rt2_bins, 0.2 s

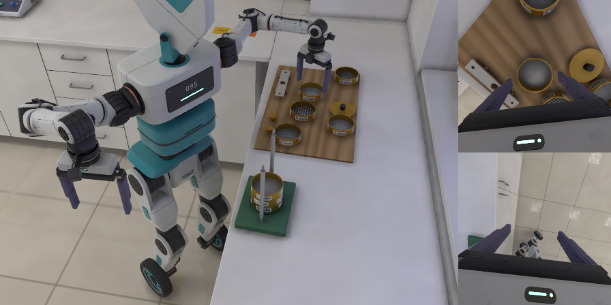R 398 -501 353, 0 0 -100, -79 -62 0, 128. L 188 611 73, 0 0 -100, 100 4 0, 124. Base. Camera 1216 -794 1265, -55 49 -68, 68 73 -3

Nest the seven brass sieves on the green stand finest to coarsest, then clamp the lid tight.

0 128 128 128 128 128 128 0 128 129 118 129 129 128 8 128 128 128
